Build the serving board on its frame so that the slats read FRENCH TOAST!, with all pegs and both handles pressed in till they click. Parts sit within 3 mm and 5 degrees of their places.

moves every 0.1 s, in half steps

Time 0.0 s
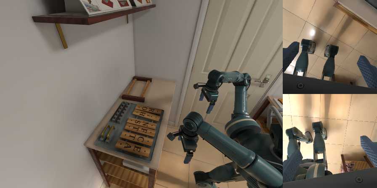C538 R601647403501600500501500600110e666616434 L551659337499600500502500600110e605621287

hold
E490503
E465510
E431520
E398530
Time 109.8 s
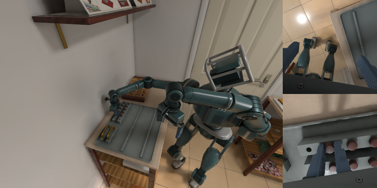C538 R446709446500600500524500597017e513647479 L531631350499600500439500579110e604593344

hold
hold
hold
R500478500
R500456500
R500444500
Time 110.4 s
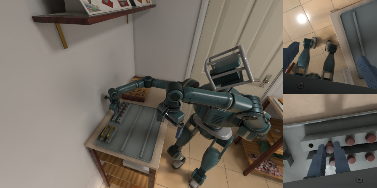C538 R446703446499600500524500597016e514646479 L531631350499600500439500579110e604593344

R506448506500502500500
R521460530500504500500
R539476559500506500500
R553488585499508498500
R561496595499510498500
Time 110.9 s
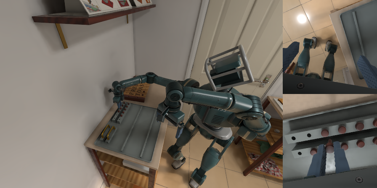C538 R455695459499600500529500596016e519644492 L531631350499600500439500579110e604593344

R563500595500510500500
R563502595500510500500
R564502597499510498500
R564502597501510497500
R564500597502510499500
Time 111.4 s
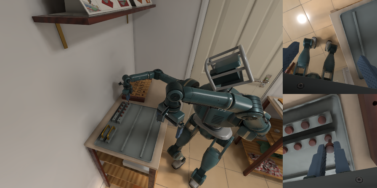C538 R471696484499600500537500593016e538647513 L531631350499600500439500579110e604593344

R565502599502512499500e579520553
R564502597499512498500e577524545
R564502597499510498500e578526539
R563500595500510500500
R566502596500510500500
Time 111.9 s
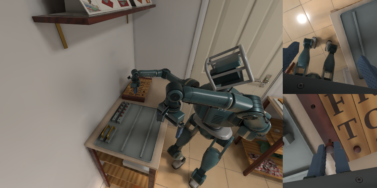C538 R488696509499600500546501589016e558652525 L531631350500600500439500579110e604592343

R566502596502510499500
R564500597499510498500e572492520
R564500597500510500500e568492516
R563500595500510500500
R556500586502510499500
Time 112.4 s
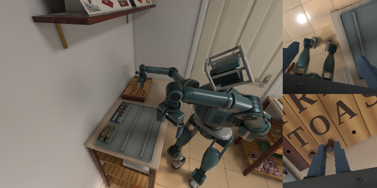C538 R503696532499600499553501585016e577652530 L531631350499600500439500579110e604593344

R549500573502508499500
R535502552502506499500e526504502
R522500531
R508500514
hold
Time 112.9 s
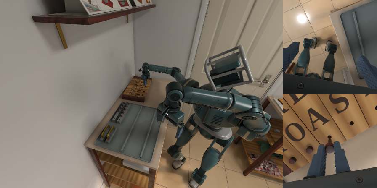C538 R511696544500600500557500582016e584652531 L531631350499600500439500579110e604593344

hold
hold
R499512498
R499522498
R499528498
R500526500
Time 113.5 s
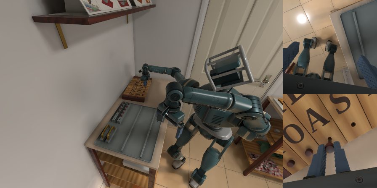C538 R511699544500600500557500582016e584653531 L531631350499600500439500579110e604593344

R500522500
R500516500
R500514500
R500516500
R500516500
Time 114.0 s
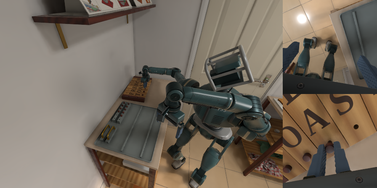C538 R511704544500600500557500582016e585654531 L531631349499600500439500579110e604593344

R500520500
hold
hold
hold
R500506500500500500510
R500506500500500500509
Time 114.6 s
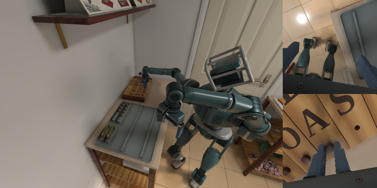C538 R511705544500600501557500582016e585654531 L531631349499600500439500579110e604593344

hold
hold
R500496500
R500486500e496502500
R500474500500500500495e496500500
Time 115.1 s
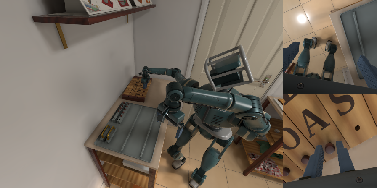C538 R511705544500600501557500582025e585654531 L531631350499600500439500579110e604593344

R500478500497500499500
R500490500
R500498500
hold
hold
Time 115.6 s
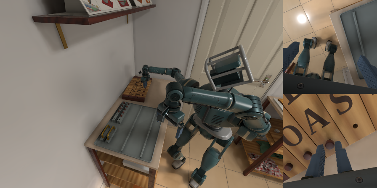C538 R511702544500600499557501582020e584654531 L531631350499600500439500579110e604593344

R500500500500500500487
hold
hold
hold
R500502500
R500512500
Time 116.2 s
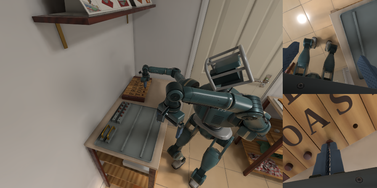C538 R511702544500600499557501582004e584654531 L531631350499600500439500579110e604593344

R500522500
R500526500
R500534500
R501542502
R501540502
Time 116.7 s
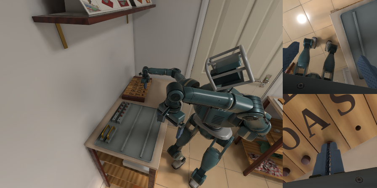C538 R511706544500600500557500582004e585655531 L531631349499600500439500579110e604592344

R501534502
hold
hold
hold
R501506502e502508499
R497482495499500498525
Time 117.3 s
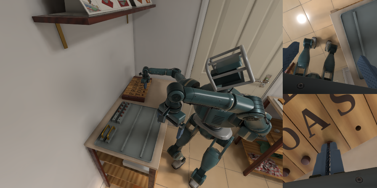C538 R511707544499600500557501582004e584655531 L532631349499600500439499579110e604593344

R480470468500496500500
R466468434500492500500
R453484409500490500500e455496497
R447496403500492500500e447498495
R445500403500490500500e443498492
